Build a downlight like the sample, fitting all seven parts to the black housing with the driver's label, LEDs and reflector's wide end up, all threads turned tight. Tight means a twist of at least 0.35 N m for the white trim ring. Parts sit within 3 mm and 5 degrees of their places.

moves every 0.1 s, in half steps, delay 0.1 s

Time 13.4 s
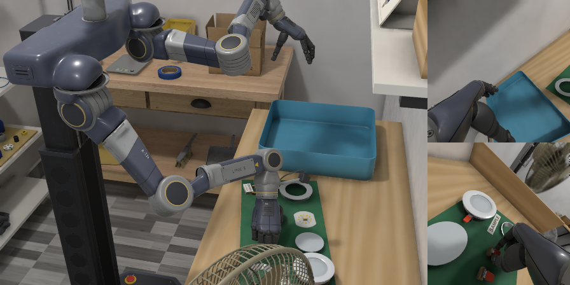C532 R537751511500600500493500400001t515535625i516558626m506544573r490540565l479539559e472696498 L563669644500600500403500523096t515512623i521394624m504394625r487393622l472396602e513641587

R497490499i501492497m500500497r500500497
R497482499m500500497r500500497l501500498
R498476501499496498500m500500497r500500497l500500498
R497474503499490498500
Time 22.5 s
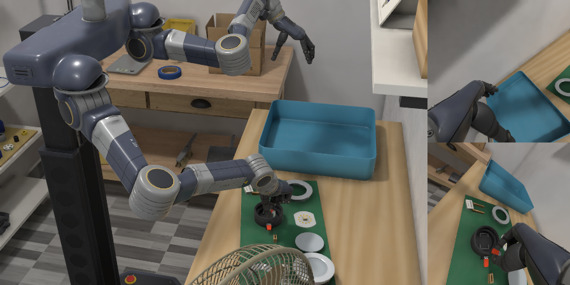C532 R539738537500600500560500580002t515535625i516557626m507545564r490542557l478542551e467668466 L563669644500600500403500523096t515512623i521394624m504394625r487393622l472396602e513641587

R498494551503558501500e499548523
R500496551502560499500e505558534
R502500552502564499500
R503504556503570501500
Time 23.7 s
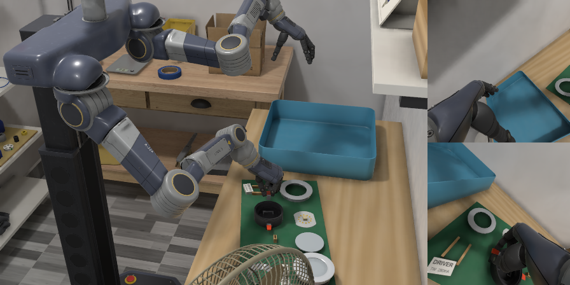C532 R540743561500600504600500494002t515535625i516558626m507545564r490542556l478542551e475688490 L564669644500600500403500524096t515512623i521394624m504394625r487393622l472396602e513641587

hold
hold
hold
R497510499501504496500
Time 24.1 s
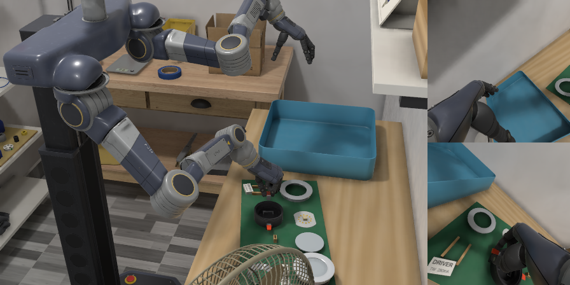C532 R540743561501600504600499494002t515535625i516558626m507545564r490542556l478542551e475688490 L564669644500600500403500523096t515512623i521394624m504394625r487393622l472396602e513641587

R497522499500506494500
R497524499501504496500
R498520501
R497516499499502498500
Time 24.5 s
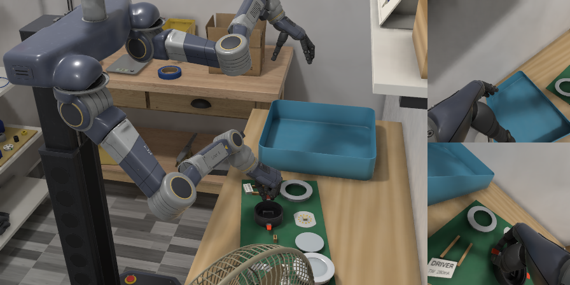C532 R540747561504600504600497491002t515535625i516558626m507545564r490542556l478542551e473691491 L563669644500600500403500523096t515512623i521394624m504394625r487393622l472396602e513641587

R496514501
R497508499
hold
hold
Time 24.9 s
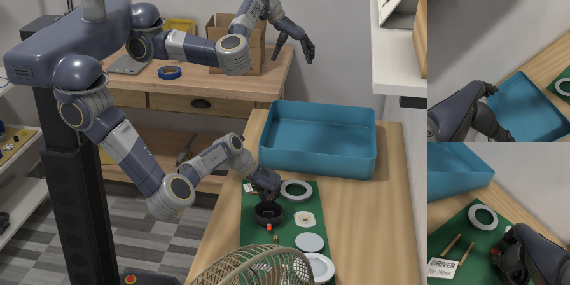C532 R540749561504600504599496491002t516535625i516558626m507545564r490542556l478542551e473692492 L563669644500600500403500523096t515512623i521394624m504394625r487393622l472396602e513641587

hold
R497504499
R497508499t501507498i501492498
R497508499t500502499i500497499
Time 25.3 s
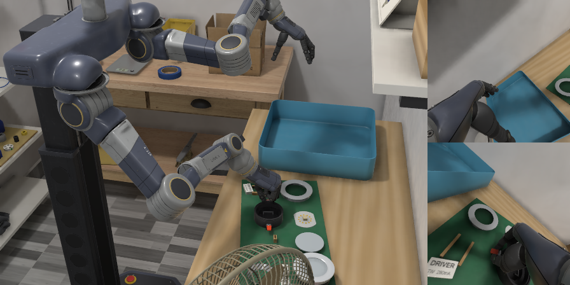C532 R540750561504600504599496491002t516535625i516558626m507545564r490542556l478542551e473692492 L563669644500600500403500523096t515512623i521394624m504394625r487393622l472396602e513641587

R497504499t500499500i500501500
Rt500498500i500502500
Rt500497500i500503500
Rt500496500i500504500
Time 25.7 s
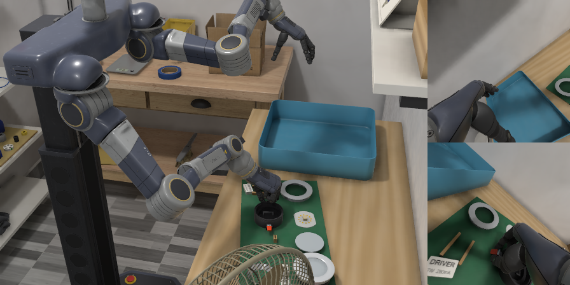C532 R540751561504600503599496491005t516532625i516560626m507545564r490542556l478542551e472693492 L564669644500600500403500524096t515512623i521394624m504394625r487393622l472396602e513641587

Ri499505499m500500502r500499502l501498502
Ri499503499m500499507r500498506l501497503
Rt499500499r500500505l500499504
Rm500500503r500499503l500499503
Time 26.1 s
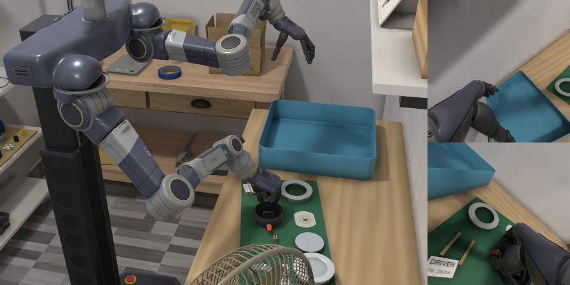C532 R540751561504600504599496491010t516529625i516564625m507544568r490541560l479539554e472693492 L564669644500600500403500523096t515512623i521394624m504394625r487393622l472396602e513641587

Rm499500502r500500502
Rm499500502r500500502l500500502
Rr500500502l500500502
Rm500500502r500500502
R498500501496500499500t500499500i500501500m500500502r500500502l501500502
R499500503488500502500m500500502r500500502e522486516
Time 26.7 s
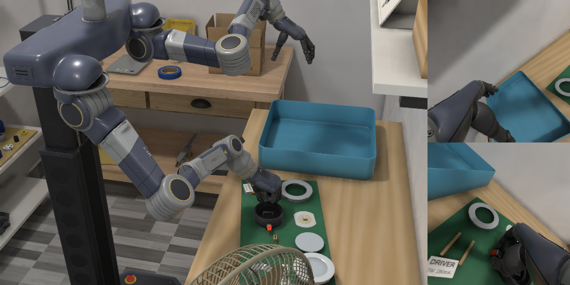C532 R540751561504600504599496491009t515530624i515564625m506543572r490541564l478539557e472693492 L564669644500600500403500523096t515512623i521394624m504394625r487393622l472396602e513641587

R499500504478498503500m500500502l500500502
R500500506470498503500l500500501
R499502509463500503500
R499502509461500504500
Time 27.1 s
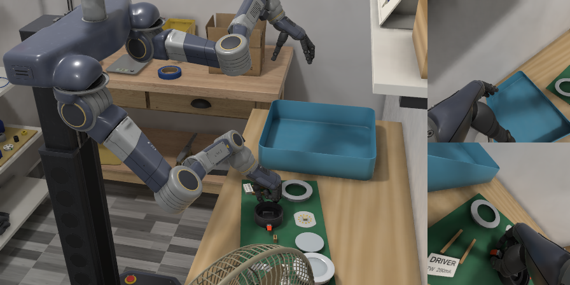C532 R540751561503599488600496492011t515529624i516566625m506543574r490541566l478539560e478690498 L564669644500600500403500523096t515512623i521394624m504394625r487393622l472396602e513641587

R499502509459498505500
R499502509459498505500
R498502507459500503500e521480577
R498504507461500502500
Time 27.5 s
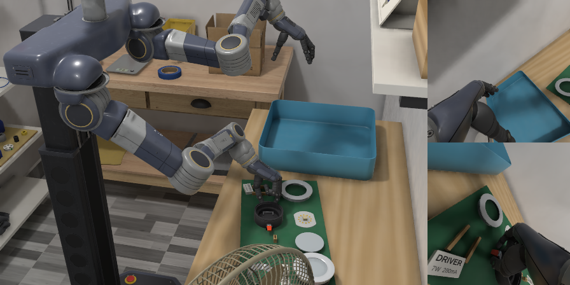C532 R540752562499591459600498494011t515529624i516566625m506543574r490541566l479539560e484686513 L564669644500600500403500523096t515512623i521394624m504394625r487393622l472396602e513641587

R498504507461498504500
R497504505466498505500
R499502504472500503500
R499500503479500500500
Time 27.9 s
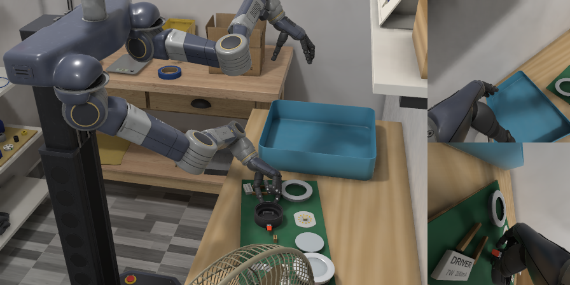C532 R540753563497576435600499495011t515529624i516566625m506543574r490541566l479539560e486684530 L564669644500600500403500523096t515512623i521394624m504394625r487393622l472396602e513641587

R496498501487500500500t500504500i500495500
R497500499
Ri500495500
Rt500503500i500495500
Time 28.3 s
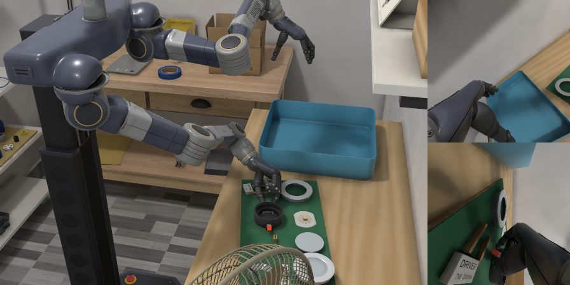C532 R540752563496568427600499495006t515531624i516562626m506543574r490541566l479539560e485683537 L564669644500600500403500523096t515512623i521394624m504394625r487393622l472396602e513641587

Rt500503500i500495500
Rt500503500i501494500
Rt500501500i500496499
Rt500506498i501492497m500500497r500500498l500500498
